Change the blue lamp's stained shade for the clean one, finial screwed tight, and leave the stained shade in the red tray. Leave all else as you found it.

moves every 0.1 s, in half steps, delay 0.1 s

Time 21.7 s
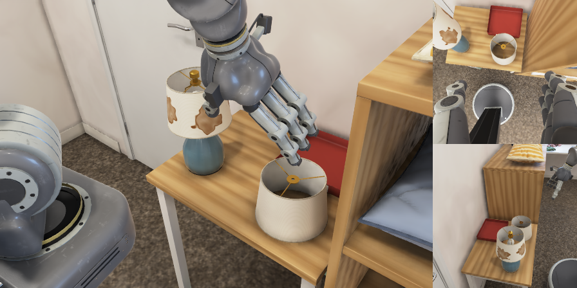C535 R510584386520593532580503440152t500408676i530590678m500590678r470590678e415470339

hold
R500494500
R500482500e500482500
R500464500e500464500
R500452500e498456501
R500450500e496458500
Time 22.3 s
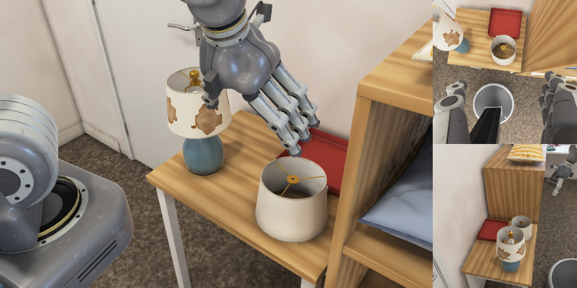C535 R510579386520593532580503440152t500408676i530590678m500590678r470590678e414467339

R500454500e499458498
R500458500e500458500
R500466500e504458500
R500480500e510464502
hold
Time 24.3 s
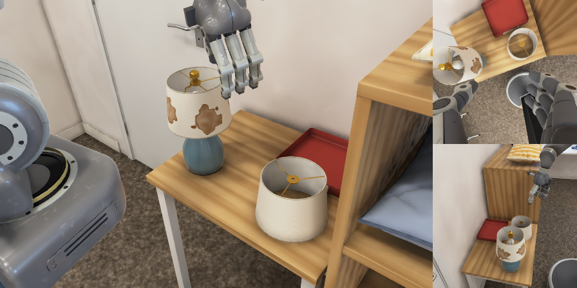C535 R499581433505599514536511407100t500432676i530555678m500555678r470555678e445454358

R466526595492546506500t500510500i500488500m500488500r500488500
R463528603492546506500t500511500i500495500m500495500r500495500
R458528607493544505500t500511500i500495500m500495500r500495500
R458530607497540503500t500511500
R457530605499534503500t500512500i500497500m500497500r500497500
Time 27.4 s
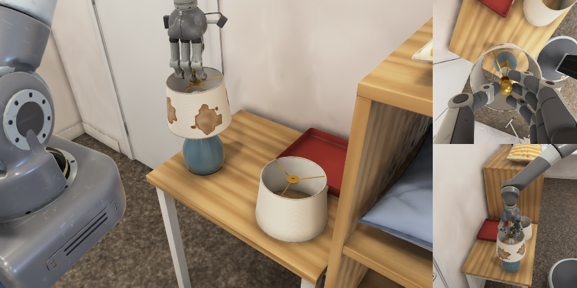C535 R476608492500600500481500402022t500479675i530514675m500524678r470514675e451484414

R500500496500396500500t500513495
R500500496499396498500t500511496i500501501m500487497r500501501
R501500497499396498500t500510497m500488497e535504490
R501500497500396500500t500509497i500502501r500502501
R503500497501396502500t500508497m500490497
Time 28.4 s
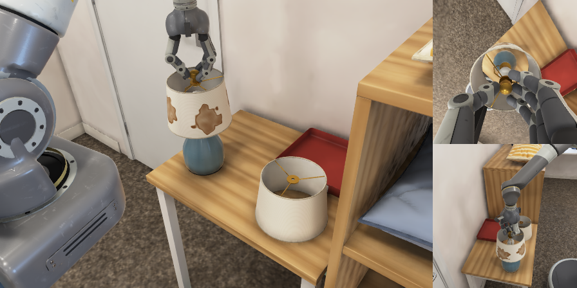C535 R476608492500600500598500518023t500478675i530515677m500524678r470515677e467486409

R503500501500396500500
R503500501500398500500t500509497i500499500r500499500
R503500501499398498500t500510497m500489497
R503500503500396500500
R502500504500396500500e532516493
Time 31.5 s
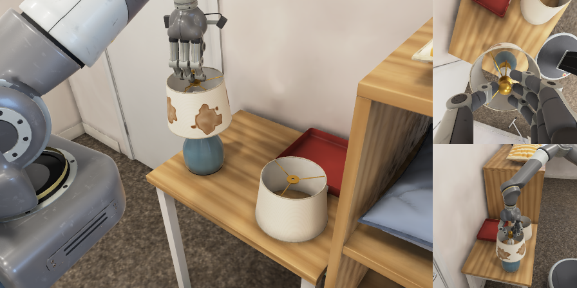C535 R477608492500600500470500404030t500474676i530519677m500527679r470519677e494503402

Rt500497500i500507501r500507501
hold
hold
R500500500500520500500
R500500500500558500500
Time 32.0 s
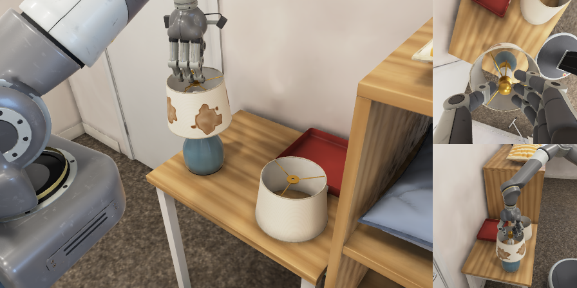C535 R477608492500600500468500405036t500470676i530527678m500529679r470527678e494503402

R500498500500586500500e494494500
R499498498500596500500
R500500500500598500500i500501501
R500500500500598500500
R500500500500600500500i500501500r500501500e492492501
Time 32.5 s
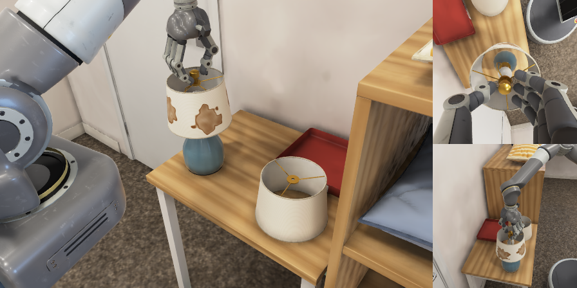C535 R476608492500600500409500459036t500470676i530528678m500529679r470527678e491500402

R500500500500598500500
R502500499500598500500
R500498500501598502500
R499500498500598500500e489488500
R499500498500596500500
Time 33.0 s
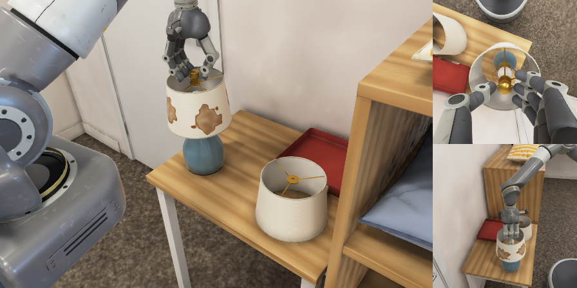C535 R477608492500600500413500550036t500470676i530528678m500529679r470528678e488497403

R500500500500596500500
R500500500502598499500
R500500500500598500500e486490502
R500498500500598500500
R500500500500602500500
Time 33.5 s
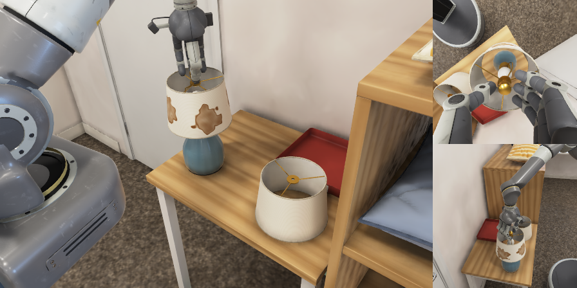C535 R476608492500600500489500599036t500470676i530528678m500529679r470528678e483494405

R498500501500602500500
R500498500502602499500e484488503
R500500500502602499500
R501500497501604502500
R500498500501602502500
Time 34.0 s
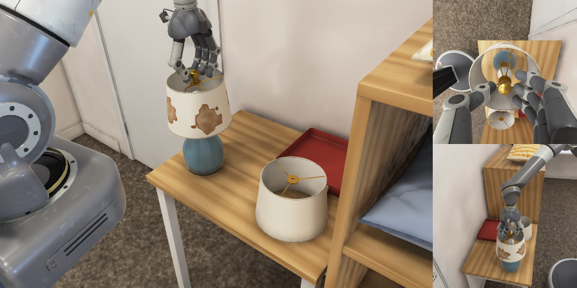C535 R476608492500600500582500557036t500470676i530528678m500529679r470528678e476490406

R500500500500602500500
R500500500500602500500e476490506
R500498500502602499500
R501500497500602500500
R499500498500604500500e475492508
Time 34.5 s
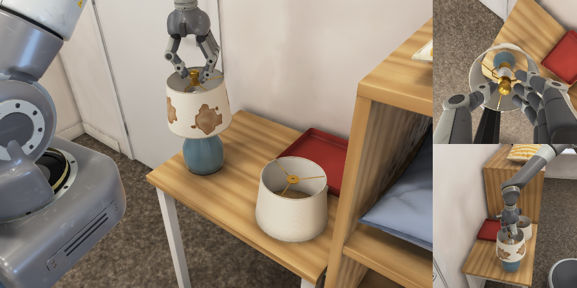C535 R477608492500600500596500473036t500470676i530528678m500529679r470528678e471487408

R499500503500602500500
R500500500500602500500
R500500500500602500500
R500500500500602500500e473494507
R500500500500602500500
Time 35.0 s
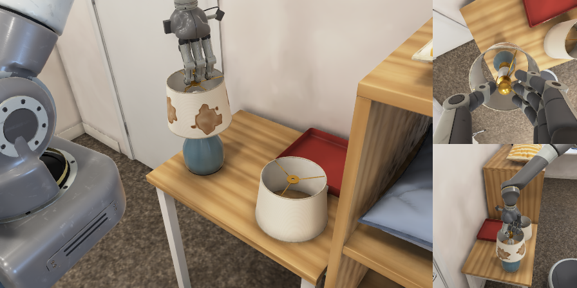C535 R476608492500600500530500405036t500470676i530528678m500529679r470528678e463485410

R500500500500602500500
R500498500500572500500
R500498500499528498500
hold
hold
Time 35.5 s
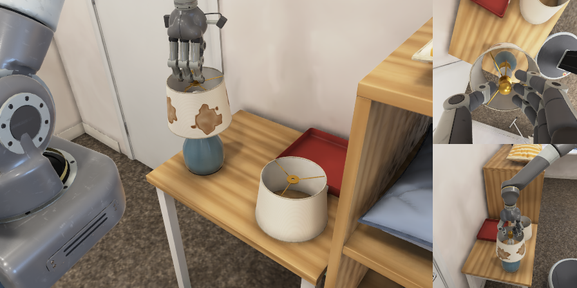C535 R477608492500600500469500405036t500470676i530528678m500529679r470528678e457484412

Rt500505500i500495500m500494499r500496500
hold
Rt500505500i500495500m500494499r500496500
Rt500505500i500495500m500495500r500496500
Rt500505500i500495500m500501500r500496500
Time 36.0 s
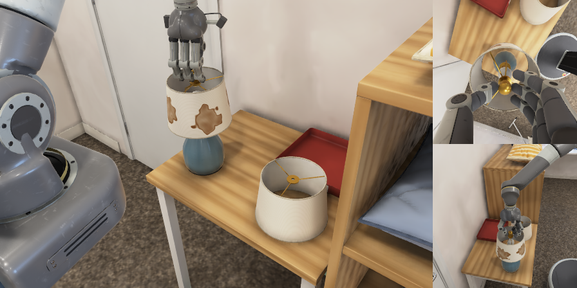C535 R477608492500600500470500405026t500474676i530523678m500523678r470524678e456484412

Rt500500499m500501500r500496500
Rt500505498i500499499m500496499r500499500
Rt500512495i500496498m500492498r500497498
R499500498t500519493i500493497m500489497r500494497
Rr500494498
R499500498500488500500i500495499m500488497r500495499e511500495
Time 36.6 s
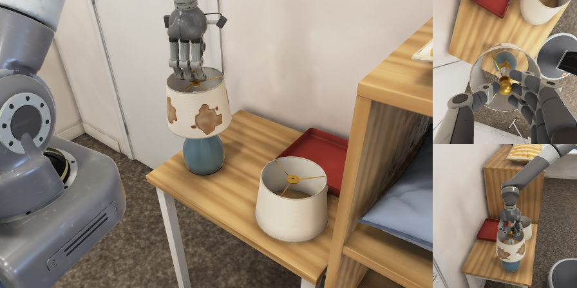C535 R477608492500600500470500405022t500479675i530515676m500524678r470516676e456484412

R499500498500448500500m500486496
R499500498500412500500t500514495i500499500r500499500
R499500498500398500500t500513495i500501500m500487496r500501500
R500500496500396500500t500511496i500502501m500488497r500502501
R500500496501396502500t500510497e536506487
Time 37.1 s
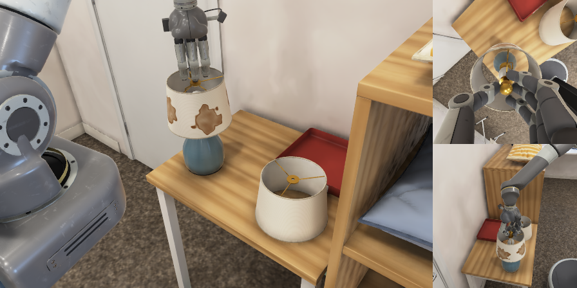C535 R476608492501600500524499403022t500479675i530512675m500524678r470513675e461485411

R501500497501396502500i500502501r500502501
R503500497500396500500t500509496m500489497
R503500497500396500500t500509497e533508490
R504500498500396500500i500502500m500491497r500501500
R504500498500396500500t500508497
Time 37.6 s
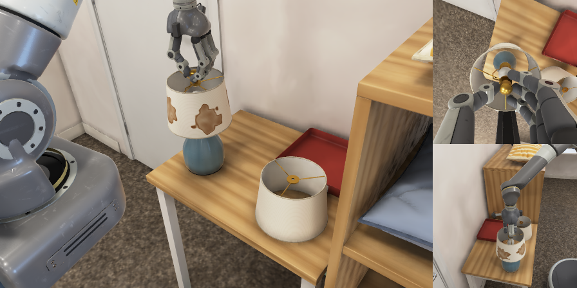C535 R476608492500600500594500467022t500478675i530514676m500524678r470515676e469487408

R504500498500396500500
R502500499500396500500t500509496m500490497e531514491
R504500500500396500500t500510496i500499500
R504500500500396500500t500511496i500498500m500489497r500499500
R503500501500396500500t500512496
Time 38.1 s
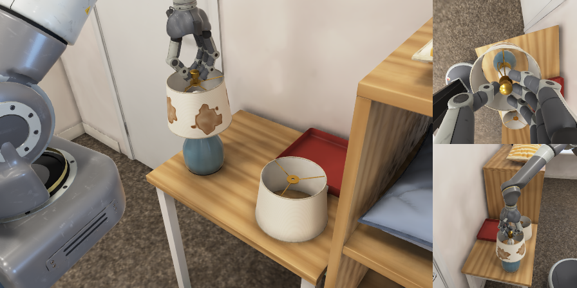C535 R476608492500600500580500560022t500478675i530515676m500524678r470516676e477490406

R503500503500396500500e527516493
R503500503500396500500
R502500504500396500500t500510496
R502500504500398500500t500510497i500501500
R499500503500400500500t500509497r500501500e520516496
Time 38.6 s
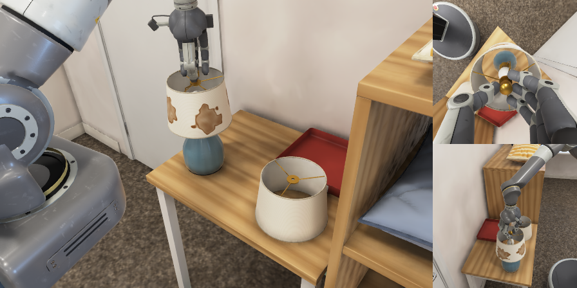C535 R477608492500600500494500600022t500479675i530514676m500524678r470515676e483493404

R501502502500402500500
R499500503500402500500m500490497
R499500503499400498500e516516497
R497502503499400498500
R496500502500402500500
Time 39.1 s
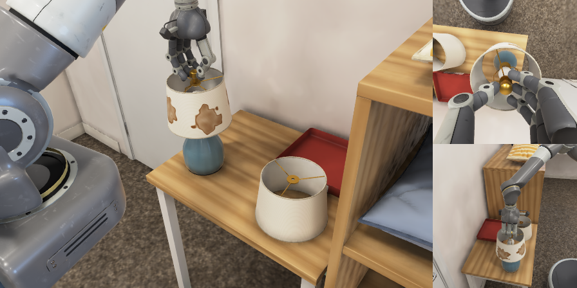C535 R477608492500600500416500554022t500478675i530515676m500524678r470516676e488497403

R496500502500402500500
R498502501500400500500e514514498
R496502500498402501500
R497502499500402500500
R496502500500400500500e512512497
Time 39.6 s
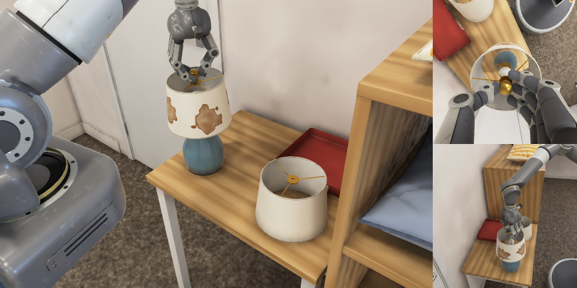C535 R477608492500600500410500456022t500478676i530515676m500524678r470516676e492500402

R497502497499400498500e516518497
R497502499499402498500e532538493
R497502499500424500500e536544493
R499502498498464501500
hold
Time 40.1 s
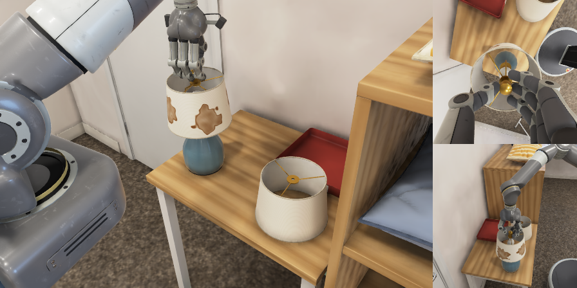C535 R477608492500600500470500405022t500478676i530515676m500524678r470516676e498508401

R498502496500500500500
hold
hold
Rt500505499m500495499
Rt500501500m500499500
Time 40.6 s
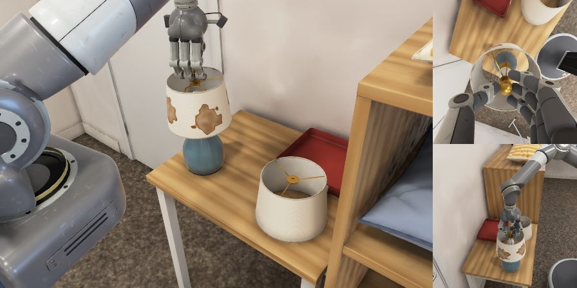C535 R477608492500600500471500404022t500478676i530515676m500524678r470516676e498508401

Rt500499500i500502500m500502500r500502500
Rt500498500i500503500m500503500r500503500
Rt500497499i500505500m500504499r500505500
Rt500494500i500509501m500505500r500507501
Rt500494499i500509501m500502500r500507501
Rt500495500i500507501r500506501
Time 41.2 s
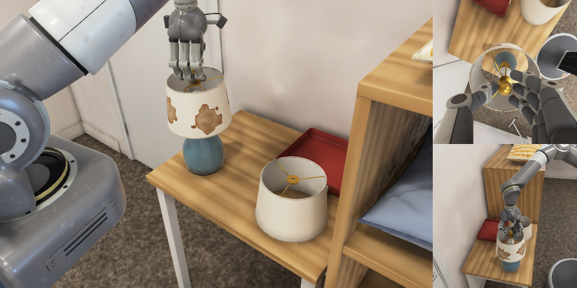C535 R477608492500600500471500404032t500473676i530520676m500528678r470521676e498508401

Rt500498500i500504501m500499500r500504501
hold
R500498500500522500500i500502501
R500500500500560500500
R498500501500588500500e473468507
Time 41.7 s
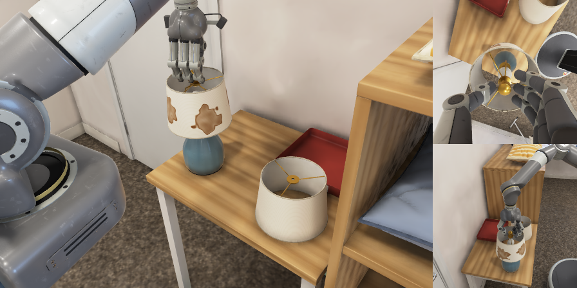C535 R477608492500600500464500407036t500469676i530527678m500528678r470527678e498507401

R497500499500600500500e445442514
R498498501500602500500e427430518
R500498500500602500500e437446516
R503496501502602499500
R502500499500600500500
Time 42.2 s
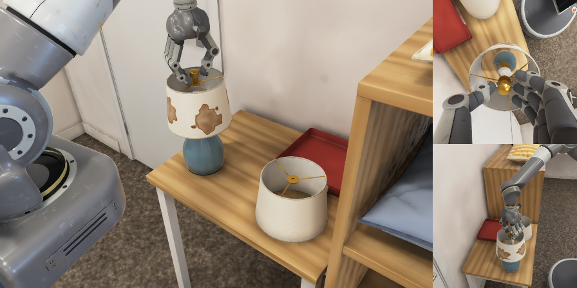C535 R476608492500600500404500472036t500469676i530528678m500528678r470527678e484495404

R501500497500600500500
R500500500500600500500
R498500501500600500500
R500500500500600500500
R500498500502602499500
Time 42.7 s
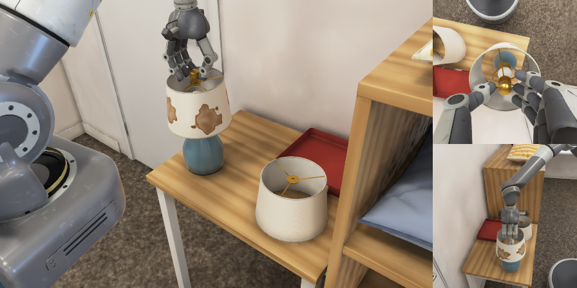C535 R476608492500600500422500563036t500469676i530528678m500528678r470527678e477490406

R499498498502604499500e482490503
R499500498501606502500
R502500499501606502500
R501500502500604500500
R498500501500604500500
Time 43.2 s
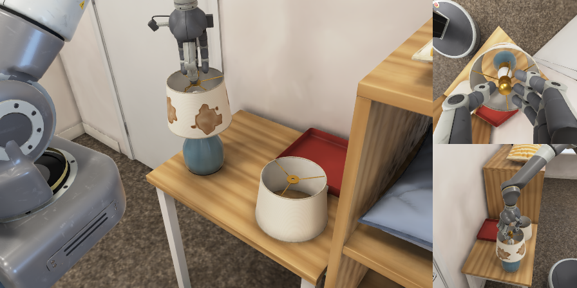C535 R477608492500600500511500599036t500469676i530528678m500528678r470527678e471487408

R500500500500606500500
R502500499500606500500
R499500498500604500500
R499500498500604500500
R500500500502604499500
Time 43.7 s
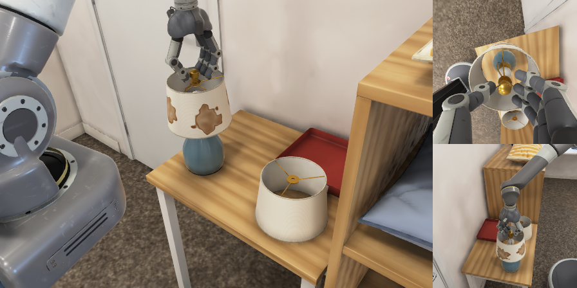C535 R477608492500600500590500544036t500469676i530528678m500528678r470527678e463485411

R500498500502604499500e474496506
R500498500500606500500
R500500500500606500500
R500500500500604500500
R499500498500604500500
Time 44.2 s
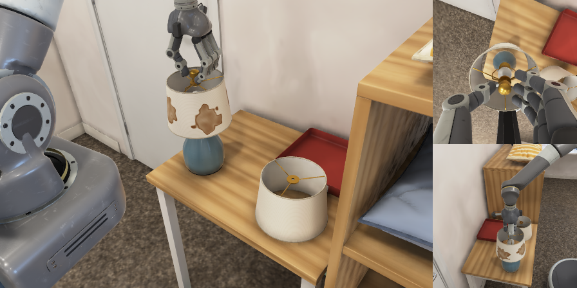C535 R477608492500600500585500448036t500469676i530528678m500528678r470527678e454484413

R500500500500604500500
R500500500500604500500
R500500500500598500500e473502509
R500500500500560500500
R500500500500520500500
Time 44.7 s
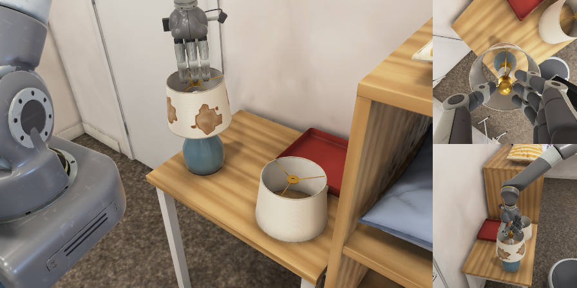C535 R476608492500600500503500400036t500469676i530528678m500528678r470527678e446484416

R502500499
hold
Rt500504500i500495500m500496500r500497500
Rt500505500m500495500r500496500
Ri500495500m500495500
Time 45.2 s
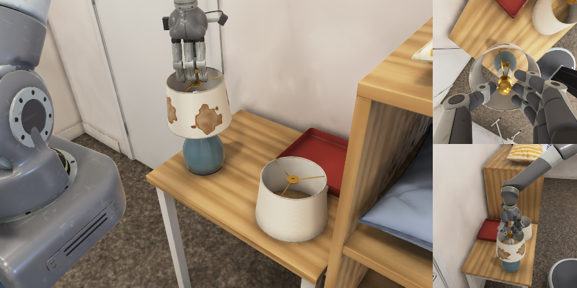C535 R476608492500600500495500400032t500471676i530526678m500526678r470526678e445484416

Rt500505500i500495500m500495500r500496500
Rt500505500i500496500m500495500r500496500
Rt500501500i500497500m500500499r500496500
Rt500506498i500497499m500496499r500499500
Rt500513495i500494497m500492497r500496498
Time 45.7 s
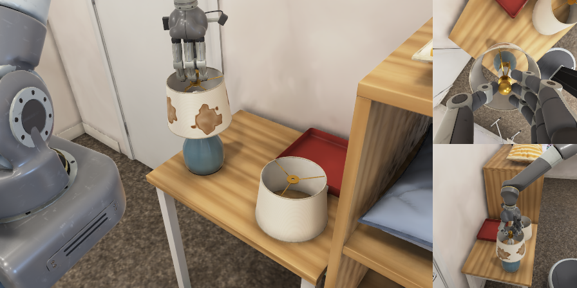C535 R477608492500600500495500400025t500475676i530519678m500524678r470520678e445484416

R499500498500492500500t500518492i500492496m500488496r500494497
R499500498500456500500t500517493
R501500497500416500500i500495499m500487496r500495499
R501498497500398500500i500498500m500486496
R501498497500394500500
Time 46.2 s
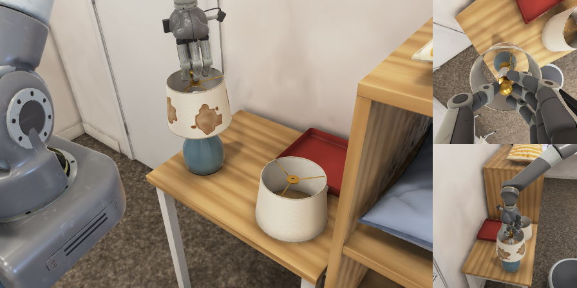C535 R476608492500600500545500411022t500478675i530511675m500524678r470513675e449484415

R501498497500394500500i500499500
R501498497500394500500t500515495e539498485
R503498497500394500500
R504498498500394500500t500513495r500501500
R504500498501394502500t500512496i500501501m500486496r500501501
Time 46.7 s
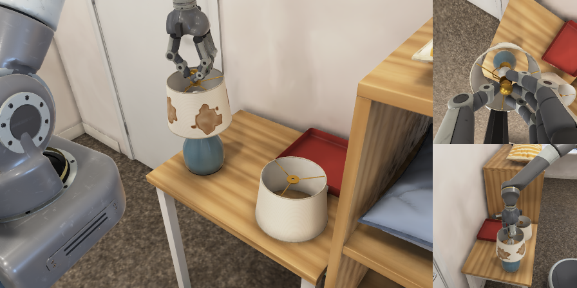C535 R476608492501600499598499480022t500479675i530510675m500524678r470512675e457484412

R504500498501394502500t500510496i500502501m500487496r500502501
R504500500500394500500t500510497i500502501m500487497r500502501
R503500501500394500500t500509497i500502501m500488497
R503500501500394500500t500508497i500502501r500502500
R503500501500394500500t500508497m500489497e537512489
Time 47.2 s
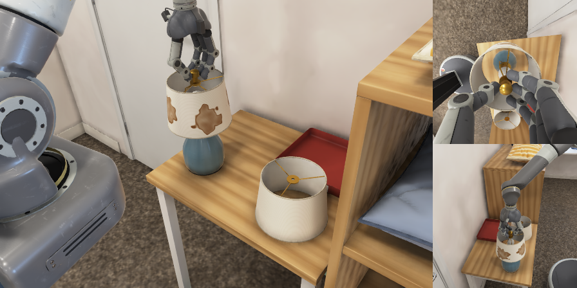C535 R476608492500600500562500578023t500478675i530512676m500524679r470515676e466486409

R502500504500394500500t500507497i500502500
R502500504500394500500m500490497
R501500502500394500500t500508497
R501500502498394501500t500511496i500499500m500489497
R501500502498394501500t500513496i500498500r500499500
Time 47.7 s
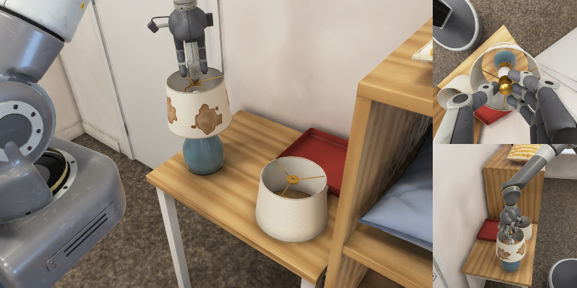C535 R477608492500600500477500597023t500477675i530514676m500523679r470516676e473488407

R499500503500394500500m500488497r500498500
R498500501500394500500
R498502501500396500500t500511496m500488496r500499500e528516495
R498502501500398500500t500509497i500501500m500490497r500501500
R498502501500400500500t500507498r500502501
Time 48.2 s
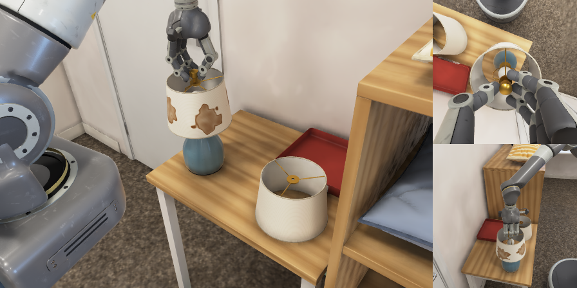C535 R477608492500600500403500523022t500478675i530512676m500524679r470514676e481492405

R496502502499400498500t500506498i500502501m500491498r500503501
R497502499499400498500m500490497
R497502499500400500500t500506498
R497502499498400501500i500501500m500491497e522518495
R497502499498400501500e532528493
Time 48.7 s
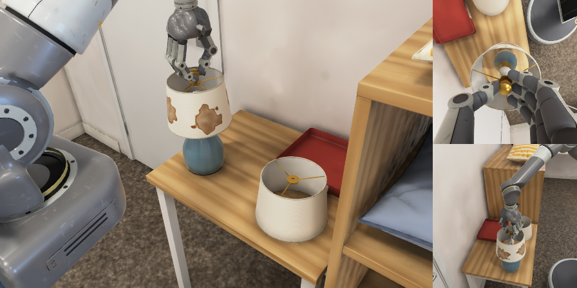C535 R477608492500600500419500442023t500477676i530514677m500523679r470517677e485494404

R499502498500400500500t500508498e551546487
R499502498500428500500t500508497e547544489
R499502498500468500500t500509497i500499500m500491497r500499500
hold
Rm500490497
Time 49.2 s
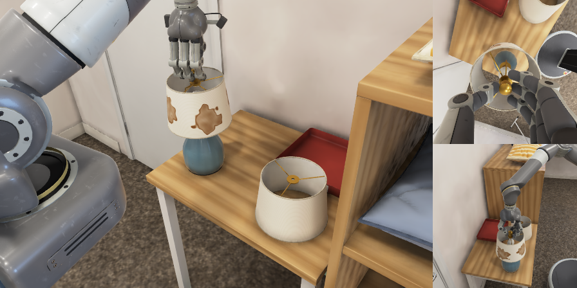C535 R477608492500600500468500405023t500477676i530514677m500523678r470517677e494503402

hold
Rt500504499m500495499
Rt500499500m500501500
Rt500498500i500502500m500502500r500502500
Rt500497500i500504500m500503500r500504500
Rt500497500i500505500m500504500r500505500
Rt500494500i500511501m500505500r500508501
Ri500510501m500502500r500508501
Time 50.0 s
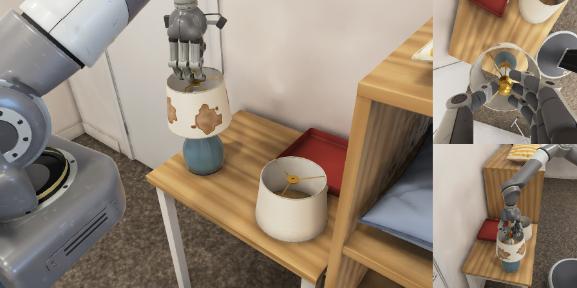C535 R476608492500600500468500405030t500474676i530517677m500526679r470519677e494503402

Rt500497500
hold
Ri500502501
R500500500500528500500e483482505
R500500500500574500500i500501500r500501500e449454513
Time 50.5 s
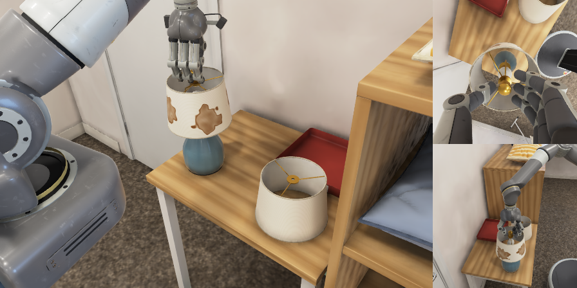C535 R476608492500600500468500405036t500469676i530527678m500529679r470527678e494503402

R498498501500602500500e422438520
R498498501500608500500e412440522
R502496499500608500500e426454520
R502498499500604500500m500499499
R502500499500602500500
